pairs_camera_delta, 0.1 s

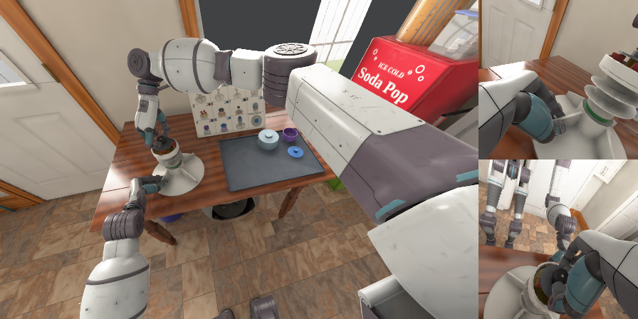R -298 -69 615, 2 63 78, -22 76 -61, 13, tips 24 34 133, 26 82 135, 9 54 86. L -343 93 705, 41 -17 90, 86 40 -32, 0, tips 21 -45 153, 29 -65 154, 6 -65 154. Base. Head -17 51. Camera 1402, 0 -63 -78

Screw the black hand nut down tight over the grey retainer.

R: position x=+2 y=+0 z=+0 rotation rx=+0.0 ry=+12.4 rz=+16.3 grip=-13 thumb thumb_x=+1 thumb_y=+7 thumb_z=-3 index index_x=+1 index_y=-9 index_z=-3 middle middle_x=+0 middle_y=+0 middle_z=-3 | L: position x=+0 y=+0 z=+0 rotation rx=-0.2 ry=+0.0 rz=-0.1 grip=-1 thumb thumb_x=+2 thumb_y=-23 thumb_z=-9 index index_x=+0 index_y=+10 index_z=-4 middle middle_x=+1 middle_y=+13 middle_z=-7
